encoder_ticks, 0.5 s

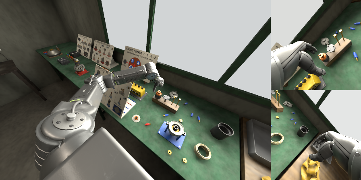R joints 120 91 -119 123 75 -57 26, 451 -359 271, 0 1 -100, 98 17 0, 31, tips 13 17 105, 20 61 105, 5 61 105, -9 34 55, -18 32 50. L joints 57 51 -56 103 51 -72 38, 576 228 217, -1 0 -100, -99 13 1, 65, tips 13 0 104, 20 -78 105, 5 -78 105, -8 -34 56, -18 -33 50. Torso joints 748. Base. Camera 116 51 661, 55 45 -70, 64 -77 0
3413,3086,689,3447,2896,1403,2349,31,13,17,105,20,61,105,5,61,105,-9,34,55,-18,32,50,2700,2631,1411,3222,2623,1231,2481,65,13,0,104,20,-78,105,5,-78,105,-8,-34,56,-18,-33,50,748,0,0,2048

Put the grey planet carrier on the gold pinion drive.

3415,3089,692,3445,2899,1396,2343,30,13,18,105,20,62,105,5,61,105,-9,34,55,-18,32,49,2713,2433,1357,2980,2533,1321,2440,65,13,0,104,20,-78,105,5,-78,105,-8,-34,56,-17,-33,50,748,0,0,2048
